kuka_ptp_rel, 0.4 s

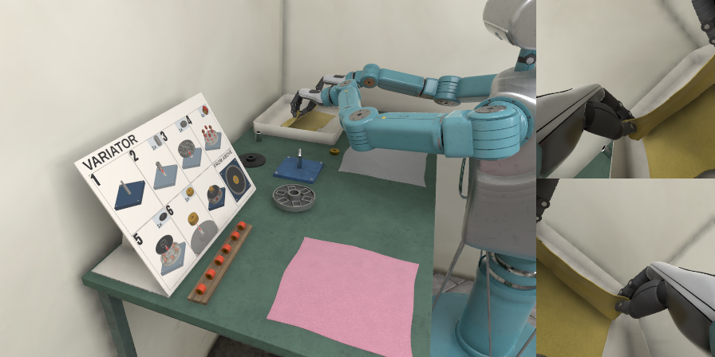R joints 82 22 -55 61 30 -35 30, 824 -162 74, 51 11 -85, 83 18 52, 0, tips 15 40 124, 23 51 126, 4 49 125. L joints 89 2 -74 60 2 -70 77, 781 35 75, 51 11 -85, -83 -18 -53, 0, tips 16 -40 125, 22 -51 126, 4 -46 125. Torso joints 160. Base. Camera -33 1071 565, 59 -63 -50, -74 -68 0

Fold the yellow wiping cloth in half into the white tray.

R: PTP_REL {A1 -2.12, A2 2.48, A3 -0.02, A4 5.29, A5 0.32, A6 -4.18, A7 1.03}
L: PTP_REL {A1 -1.83, A2 0.90, A3 0.73, A4 3.98, A5 1.72, A6 -3.50, A7 -0.57}
